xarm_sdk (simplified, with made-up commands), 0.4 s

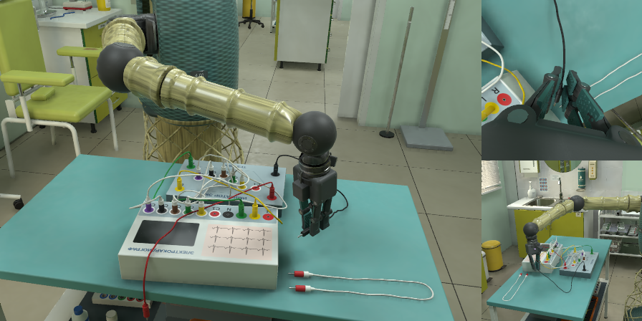R 905 140 91, -5 15 -99, 94 35 0, 12. Camera 1601 -224 664, -85 23 -48, 25 97 2
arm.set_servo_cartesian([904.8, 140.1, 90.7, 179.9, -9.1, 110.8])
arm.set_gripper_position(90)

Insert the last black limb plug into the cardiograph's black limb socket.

arm.set_servo_cartesian([899.4, 136.4, 146.1, 179.9, -20.0, 84.0])
arm.set_gripper_position(0)
